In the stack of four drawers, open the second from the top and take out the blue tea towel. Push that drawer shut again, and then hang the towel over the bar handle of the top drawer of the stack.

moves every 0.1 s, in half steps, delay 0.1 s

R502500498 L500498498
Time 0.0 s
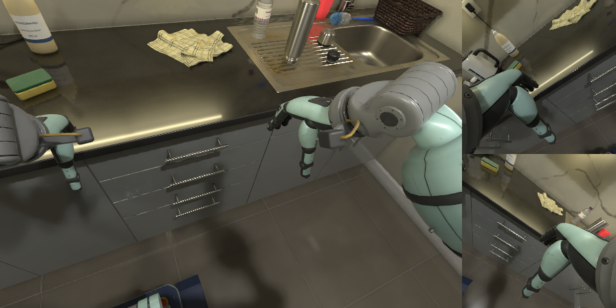C552 R537584321501600500461501592096t515488623i521606624m504606625r487607622e598568240 L436598316499600500539500408096t515512623i521394624m504394625r487393622e371556261

R501496496 L502496498
R501490496e498486525 L502490498e497500505
R503480497e498476525 L502480498e497490505
R503470497e498466525 L501468496e497480505
R503464495e498458525 L501462496e497474505
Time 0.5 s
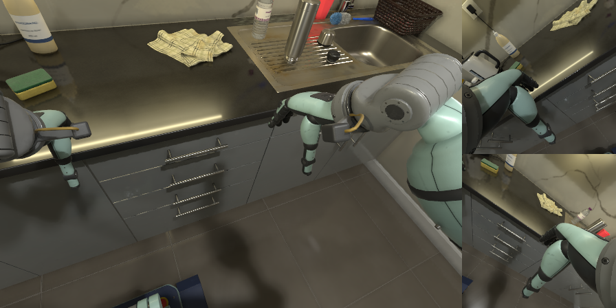C552 R537580321501600499461501592096t515488623i521606624m504606625r487607622e598564240 L436594316500600500539500408096t515512623i521394624m504394625r487393622e371552261

R501456496e498452525 L502454498e497466505
R502448498e496448528 L502448498e498462502
R502446498e495450532 L502446498e498464502
R503452497e497454530 L502450498e499468504
R503456497e496454528 L502456498e497470505
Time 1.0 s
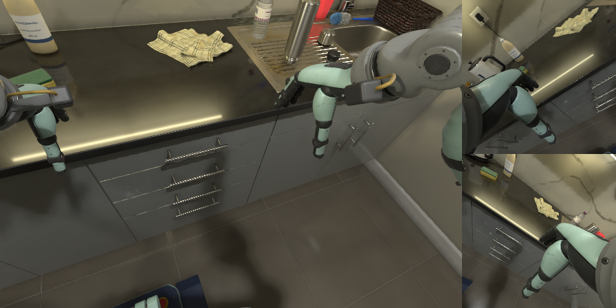C552 R537568321501600500461501592096t515488623i521606624m504606625r487607622e598554240 L436582316500600500539500408096t515512623i521394624m504394625r487393622e371542260

R503458497e496454528 L502458498e497470505
R503462495e498456525 L501460496e497472505
R501460496e498456525 L501458496e497470505
R501456496e496454528 L502456498e497468505
R503458497e496454528 L502458498e497470505
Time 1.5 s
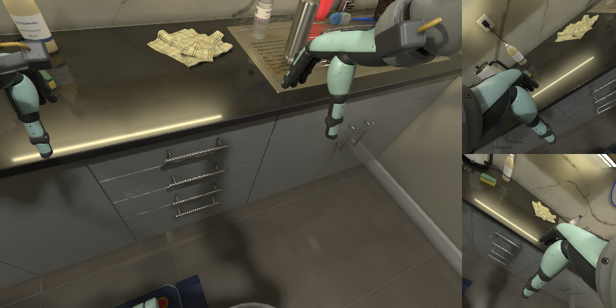C552 R537555321501600500461501592096t515488623i521606624m504606625r487607622e598541240 L436569316500600500539500408096t515512623i521394624m504394625r487393622e371529260

R503462497e498456525 L502462498e497472505
R503462497e496456528 L502460498e497472505
R503460495e496456528 L502458498e497472505
R501460496e497456530 L502458498e497472505
R501462496e496454528 L502460498e497472505
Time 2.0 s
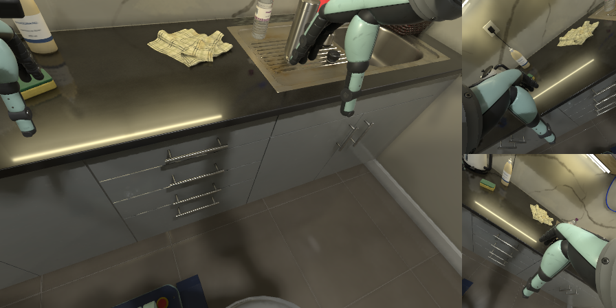C552 R537545321501600499461501592096t515488623i521606624m504606625r487607622e598532240 L436559316500600500539500408096t515512623i521394624m504394625r487393622e371520260

R503460497e496454528 L501460496e497472505
R503460497e497456530 L503460495e497472505
R503460497e497456530 L503460497e497472505
R503462495e496456528 L502460498e497472505
R503462495e496456528 L502460498e497474505
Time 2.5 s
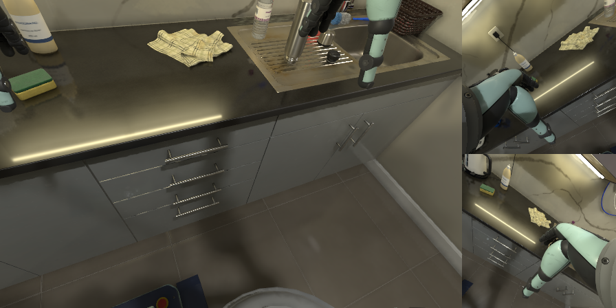C552 R537534321501600499461501592096t515488623i521606624m504606625r487607622e598519240 L436548316500600500539500408096t515512623i521394624m504394625r487393622e371507260

R501462496e497456530 L501462496e497474505
R502460498e497456531 L501460496e497474505
R503460497e497456531 L502460498e497472505
R503466495e498456527 L502466498e497474507
R503476495e498460525 L502474498e495480507
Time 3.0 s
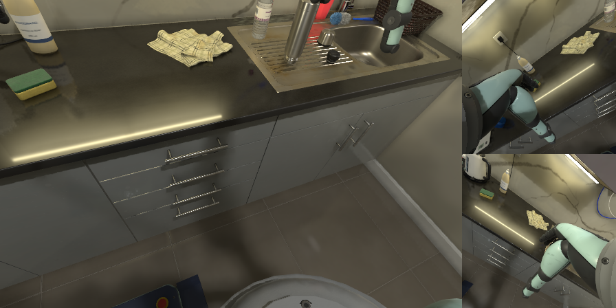C552 R537524321501600499461501592096t515488623i521606624m504606625r487607622e598509240 L436538316500600500539500408096t515512623i521394624m504394625r487393622e371496260

R503484495e498472527 L501484496e495492507
L501492496
hold
hold
R503498497
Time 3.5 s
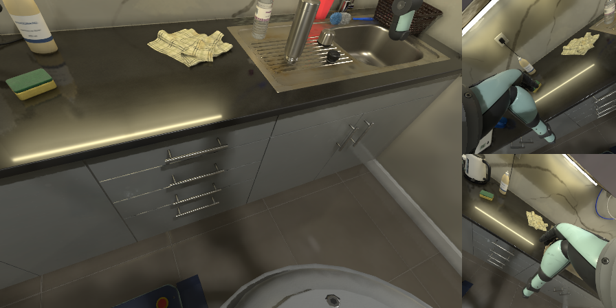C552 R537522321501600500461501592096t515488623i521606624m504606625r487607622e598506239 L436536316500600500539500408096t515512623i521394624m504394625r487393622e371494261

hold
R502504498t500502501i500498501m500498500r500498500
R498522509502500502500t500505501i500495501m500494500r500495500
R493546522504502501500t500508501i500492501m500491500r500492500
R488570536507504503500t500510501i500491500m500490500r500490500
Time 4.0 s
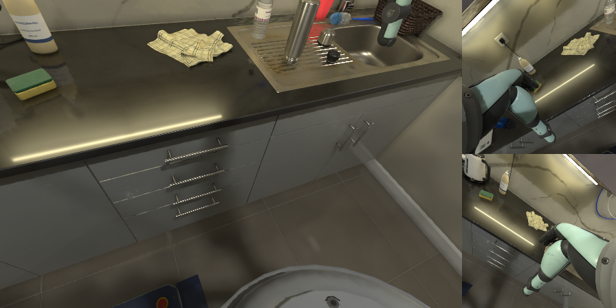C552 R536527324500600501462499592092t515493624i521600625m504601625r488601622e599507239 L436536316500600500539500408096t515512623i521394624m504394625r487393622e371494261

R484586545507504503500t500510500i500490500m500490500r500489500
R480594548509502502500t500511500i500490500m500490500r500489500
R480596548509502502500t500511500i500490500m500489500r500489500
R481596543509504504500t500511500i500489500m500489500r500490500
R482598539511504504500t500511500i500489500m500489500r500490500
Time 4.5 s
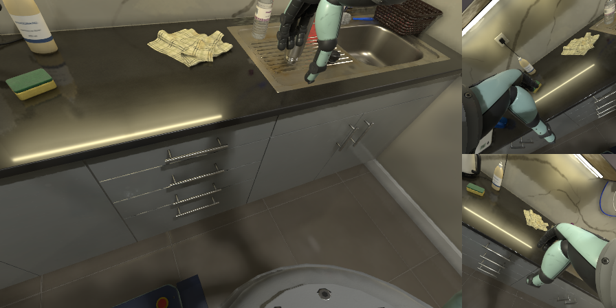C552 R530553337497600507464492593059t515510625i521583625m504584625r488584622e599508247 L436536316500600500539500408096t515512623i521394624m504394625r487393622e371494261

R481600533513504503500t500510500i500489500m500489500r500489500
R479604525513502505500t500509500i500495500m500495500r500495500
R479604517513502505500t500502500i500495500m500495500r500495500
R477606509515504505500t500503500r500497500
R478604501517504504500t500504499i500496499
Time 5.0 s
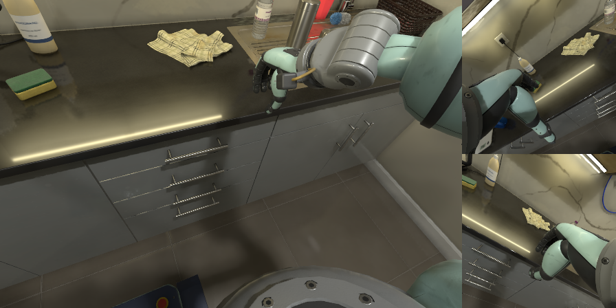C552 R524581344493598519467480592037t515520625i521572625m504573625r488573622e598515258 L436536316500600500539500408096t515512623i521394624m504394625r487393622e371494261

R479600497517502504500t500501500i500499500
R479594490517502504500t500501500
R480594486517502504500t500499500
R480596484517502504500
R478602483517502504500
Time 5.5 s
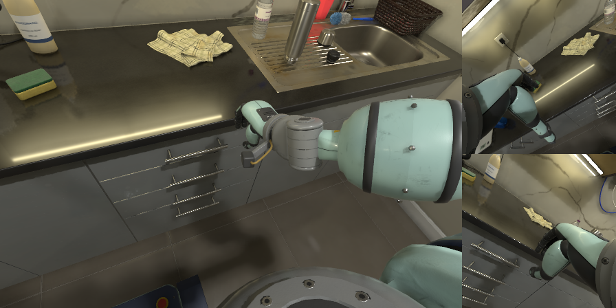C552 R518605343489594532470466589034t515522624i521571625m504572625r488572622e597525267 L436536316500600500539500408096t515512623i521394624m504394625r487393622e371494261

R476606483517500504500
R476608483520500506500
R475606481520502506500
R475606481518502506500e445604547
R476606483517502504500e440604541
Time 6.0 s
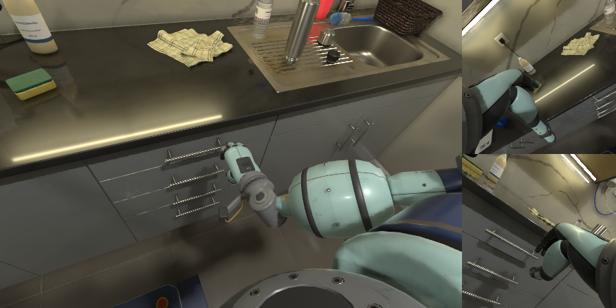C552 R509637338484586548473449582035t515522624i521571625m504572625r488572622e586552283 L436536316500600500539500408096t515512623i521394624m504394625r487393622e371494261

R475604487517500504500e435604529
R473600498515500505500e433598520
R471588517511502504500e430588518
R471578535506502501500e430574518
R474568547e432560518
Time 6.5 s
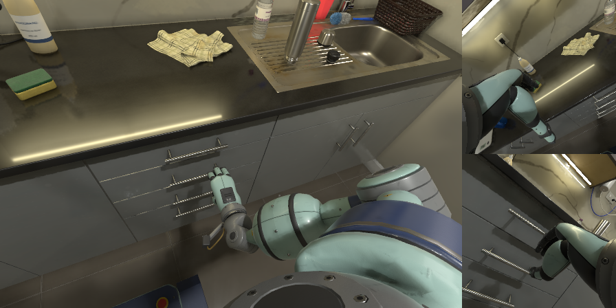C552 R502660340481579558476439575035t515522624i521571625m504572625r488572622e573572287 L436536316500600500539500408096t515512623i521394624m504394625r487393622e371494261

R478552548e440544516
R484538537e450534514
R490522521
hold
hold
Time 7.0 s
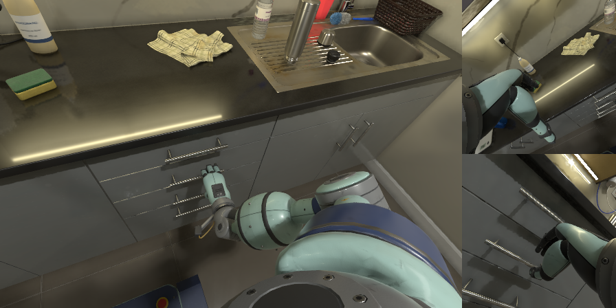C552 R497672350481579559476438575035t515522624i521571625m504572625r488572622e561583290 L436536316500600500539500408096t515512623i521394624m504394625r487393622e371494260

hold
hold
hold
hold
hold
R495502503
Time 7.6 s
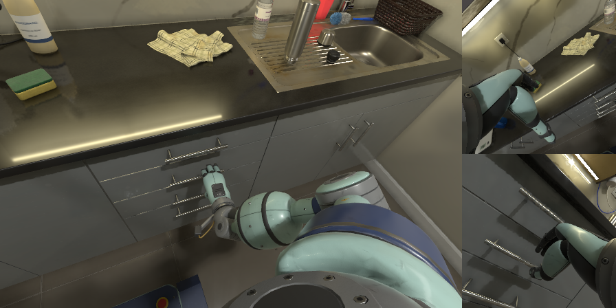C552 R497672350481579559476438575035t515522624i521571625m504572625r488572622e561583290 L436536316500600500539500408096t515512623i521394624m504394625r487393622e371494260

R486508511
R476516520498498500500
R473520525
R477522524498498500500
R484522520
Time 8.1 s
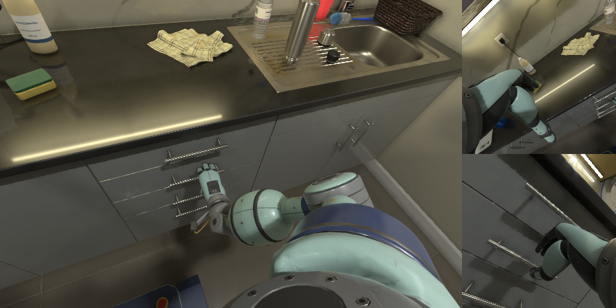C552 R492676355481579558475439575035t515522624i521571625m504572625r488572622e554587291 L436536316500600500539500408096t515512623i521394624m504394625r487393622e371494260

R489522517
R493522514
R495520513
R496520511
R496516509
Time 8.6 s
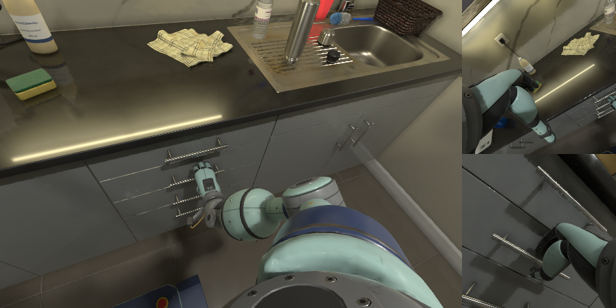C552 R489683360480580557474439575035t515522624i521571625m504572625r488572622e547591291 L436535316500600500539500408096t515512623i521394624m504394625r487393622e371494260

R499510504
R498502502
R500500500
R500498500
Rt500501500i500498500m500499500r500498500
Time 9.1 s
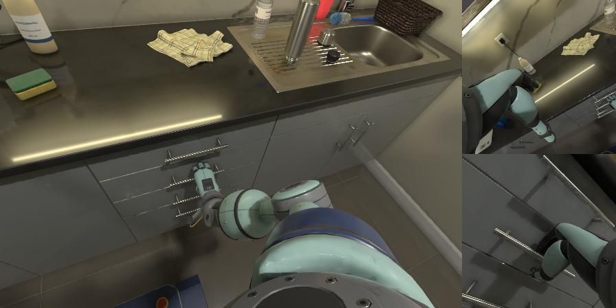C552 R489685361480580557474439575034t515522624i521571625m504570625r488572622e545593291 L436535316500600500539500408096t515512623i521394624m504394625r487393622e371494260

Rt500504500i500495500m500496500r500495500
Ri500495500r500495500
Rt500504500i500495500m500496500r500495500
Rt500504500i500495500m500496500r500495500
Rt500504500i500495500m500496500r500495500
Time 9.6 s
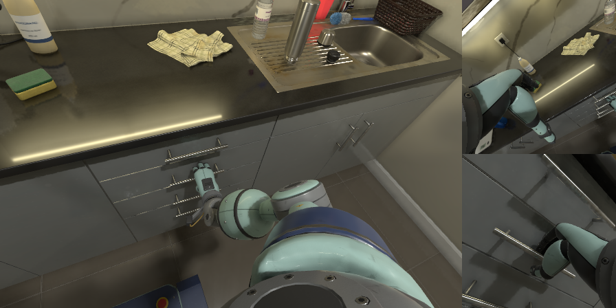C552 R489685361480580557474440575023t515527624i521564626m504565625r488565622e544593291 L436536316500600500539500408096t515512623i521394624m504394625r487393622e371494260

Rt500504500i500494500m500496500r500495500
Rt500504500i500494500m500496500r500495500
Rt500504500i500494500m500496500r500495500
Rt500504500i500494499m500496500r500495500
Rt500504500i500494499m500496500r500495500
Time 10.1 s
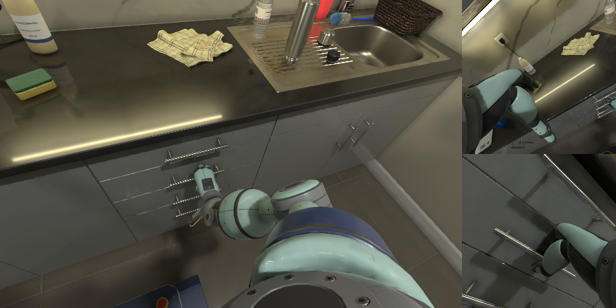C552 R489685361480580557474440575010t515532624i521556626m504559625r488558622e544593291 L436536316500600500539500408096t515512623i521394624m504394625r487393622e371494260

Rt500504500i500495500m500496500r500494500
Rt499504500m500495500
Rt499504500i500499500m500495500r500500499
Rt500504500i500499499m500496500r500501499
Rt500505500
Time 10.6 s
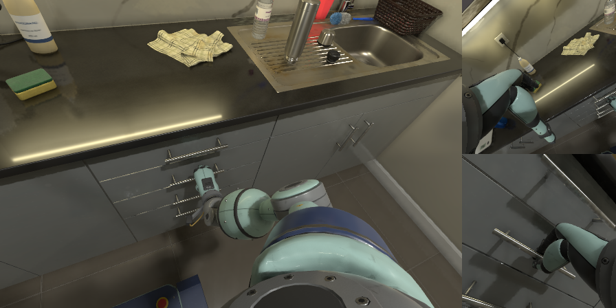C552 R488685361480580557474440575000t515538624i521552626m504552625r487554622e544593291 L436536316500600500539500408096t515512623i521394624m504394625r487393622e371494260

Rt500502500i500498500m500501500
Rt501512495i499491497m500497498r500498499
Rt503524488i498483492m500494496r501496498
R501496496t505531483i498477488m501491495r501495498
R503496487t504530484i497479490
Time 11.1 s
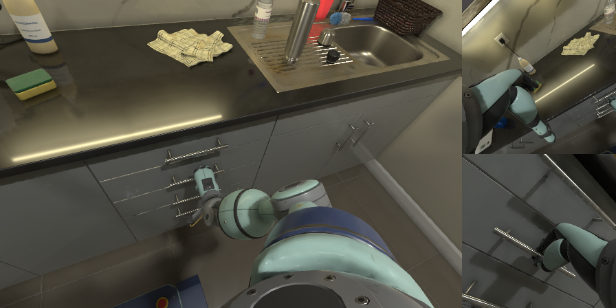C552 R489686361480580557474440576000t515543623i523550625m504548623r488554621e544593291 L436536316500600500539500408096t515512623i521394624m504394625r487393622e371494260

R509494475t504528485e494500501
R517494457e507498496
R526494436i498476488r501495498e522498489 L503498493
R538496413t504529484i498478489e537498481
R541496402r500496498e540498477
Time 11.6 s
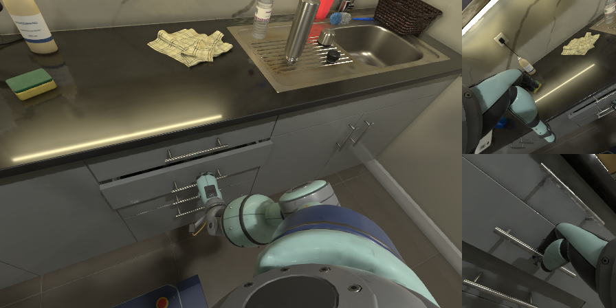C552 R493686350480580557474440576000t515544623i521552626m505548623r488553621e551591288 L436536316500600500539500408096t515512623i521394624m504394625r487393622e371494261

R541496400i498479490e535500474
R539496403e533500472
R539496403e529500475
R539496403
R541496400
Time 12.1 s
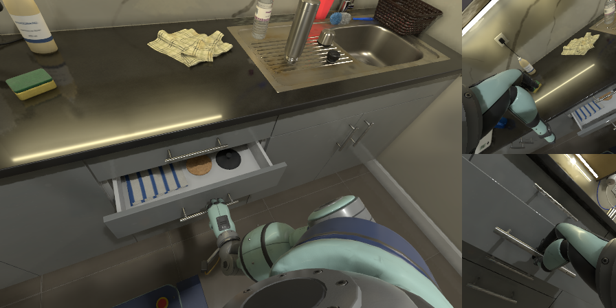C552 R504685326480580557475440576000t515544623i522552626m505548623r487553621e561591280 L436536316500600500539500408096t515512623i521394624m504394625r487393622e371494261

R539496401
R535496412
R529496428502500498500
R519496448e502502491
R512496462
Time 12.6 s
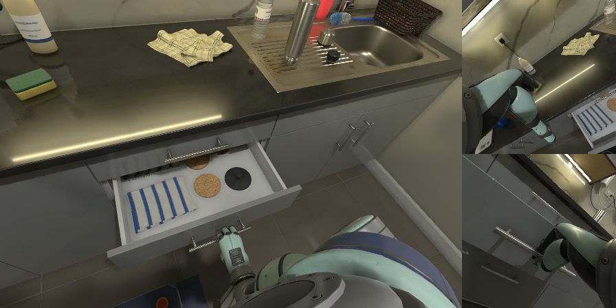C552 R512685306481580557474440576000t515544623i522551626m505548623r487553621e567591273 L436536316500600500539500408096t515512623i521394624m504394625r487393622e371494261

hold
R500496490
R499496494t505529484
hold
R500498498r501497499
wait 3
R500498498
hold
hold
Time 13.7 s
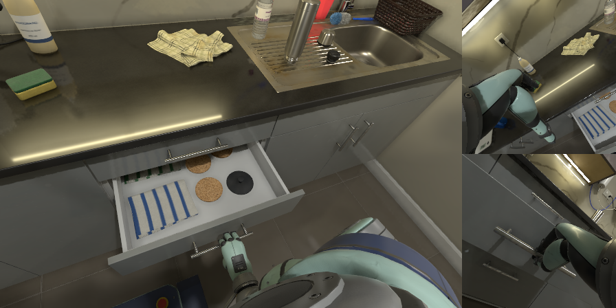C552 R513685304481580557475440576000t515544623i522551626m505548623r488553621e567591272 L436536316500600500539500408096t515512623i521394624m504394625r487393622e371494261

Rm499494497
Rt504527485i497481491
Rt502513494i499491497m500498499r500499500
Rt500498500i501501501m501502501r500501500
Ri500502501
Rt499498499m501502500r500501500
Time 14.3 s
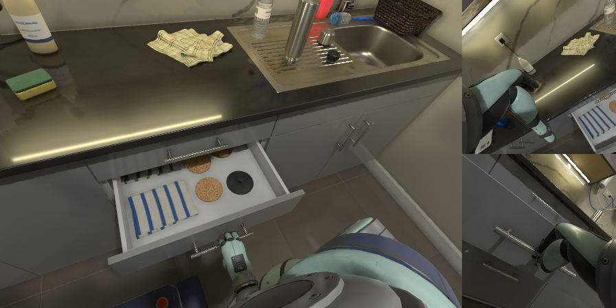C552 R513685304481580557475440576000t515542623i523555627m504548623r488554621e567591272 L436536316500600500539500408096t515512623i521394624m504394625r487393622e371494261

R502500498t499499499i499500499m500502500r500501500
Rt499498500i500503500m500503500r500502500
Rt499495501i500505499m501507501r500505500
Rt499490501i500511499m500511501r500509500
Rt500490501i499508499m500512501r500508500
Rt500493501m499508501
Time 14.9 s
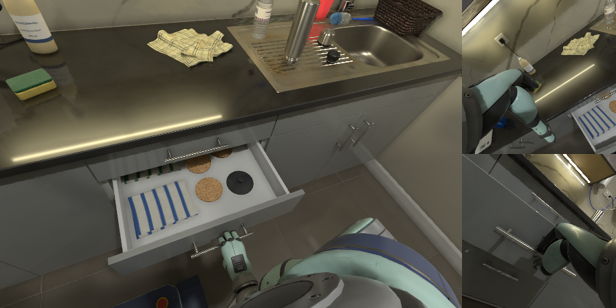C552 R513685304481580557475440576006t514536623i522560626m505556624r488559621e567591272 L436536316500600500539500408096t515512623i521394624m504394625r487393622e371494261

Rt501497501i499501500
Rm500502501r500501500
R502490491t501496501i500503500m500505501r500505500
R505478478t500498500i500502500m500503500r500503500
R511462467498500500500t500497500i500503500m500503500r500503500
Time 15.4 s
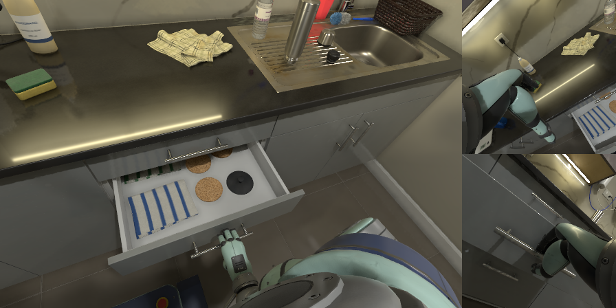C552 R513685303481580557475440576022t515529624i521565625m504565625r488566621e567591272 L436536316500600500539500408096t515512623i521394624m504394625r487393622e371494261

R514448462494500501500t500495500i500505500m500505500r500505500
R517438478487500505500t500491500i500508500m500508500r500508500
R517434502476502510500t500489500i500510500m500510500r500510500
R515432519468504511500t500489500i500511500m500511500r500511500
R512434524465504510500t500489500i500511500m500511500r500511500
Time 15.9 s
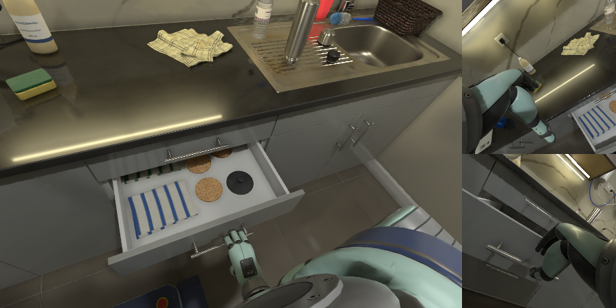C552 R517671298479585548477448582041t515519624i521575626m504575625r488575621e578578274 L436536316500600500539500408096t515512623i521394624m504394625r487393622e371494261

R508436525465506510500t500489500i500511500m500511500r500511500
R504440526468508511500t500492500
R488448527472514511500
R470462531476520510500
R450480534479526509500e476514530
